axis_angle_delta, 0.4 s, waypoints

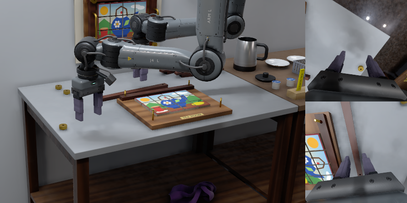R 379 -123 68, 0 0 -100, 83 -56 0, 37. L 382 301 72, 0 0 -100, 39 92 0, 64. Base. Camera -310 1622 707, 32 -87 -37, -93 -35 3

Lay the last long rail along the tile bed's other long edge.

right position: -0.1 -0.1 -4.6; rotation: -0.30 -0.39 -0.87 0.7; gripper: 0.0
left position: 0.0 0.0 0.0; rotation: 0.28 -0.27 -0.92 0.5
base: 0.0 0.0 0.0
